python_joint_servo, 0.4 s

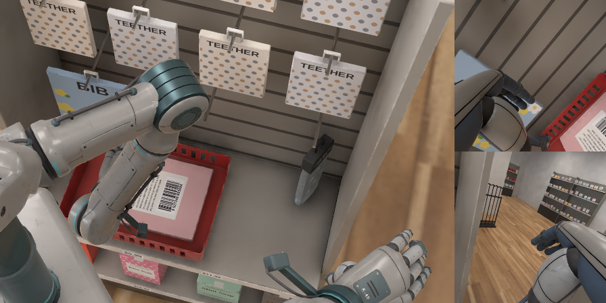R joints 152 87 63 143 53 80 -128, 450 -175 708, 38 31 -87, 93 -15 35, 93, tips 15 -10 122, 21 103 119, 4 105 123, -13 105 119, -28 102 98. L joints 95 -2 0 130 6 104 -18, 318 317 244, 20 35 -92, -77 -53 -37, 52, tips 15 -15 122, 21 -81 123, 4 -81 123, -12 -83 119, -28 -85 106. Torso joints 748. Camera 88 -342 1664, 26 37 -89, 85 -53 3
right.servo_j([2.661, 1.513, 1.107, 2.489, 0.921, 1.393, -2.231])
right.gripper.move(0.093)
right.move_thumb(0.015, -0.010, 0.122)
right.move_index(0.021, 0.103, 0.119)
right.move_middle(0.004, 0.105, 0.123)
right.move_ring(-0.013, 0.105, 0.119)
right.move_little(-0.028, 0.102, 0.098)
left.servo_j([1.654, -0.039, -0.003, 2.270, 0.099, 1.809, -0.320])
left.gripper.move(0.052)
left.move_thumb(0.015, -0.015, 0.122)
left.move_index(0.021, -0.081, 0.123)
left.move_middle(0.004, -0.081, 0.123)
left.move_ring(-0.012, -0.083, 0.119)
left.move_little(-0.028, -0.085, 0.106)
torso.move(0.748)

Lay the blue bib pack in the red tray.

right.servo_j([2.661, 1.514, 1.108, 2.488, 0.922, 1.393, -2.232])
left.servo_j([1.933, -0.047, 0.150, 2.354, 0.465, 1.711, -0.738])
left.gripper.move(0.054)
left.move_thumb(0.015, -0.013, 0.122)
left.move_index(0.021, -0.082, 0.123)
left.move_middle(0.004, -0.082, 0.123)
